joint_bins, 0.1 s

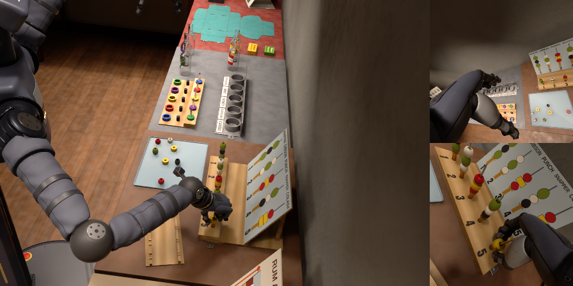R joints 50 63 -63 96 58 -48 24, 576 -336 931, 0 0 -100, 98 22 0, 25, tips 14 25 124, 24 66 125, 6 66 125, -10 43 56, -22 42 51. L joints 139 21 -88 80 100 -98 60, 491 54 1453, 0 0 -100, -100 0 0, 96, tips 15 12 123, 21 -106 124, 4 -106 125, -13 -107 122, -28 -104 102. Torso joints 772. Base. Camera 195 -1145 1977, 31 71 -64, 94 -33 9

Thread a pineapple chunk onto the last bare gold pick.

129 129 129 129 129 126 128 97 128 129 128 128 127 128 128 128 128 128 129 131 128 127 128 128 128 128 128 128 128 128 255 128 128 128 128 128 128 128 128 128 128 128 128 128 128 128 128 128 128 128
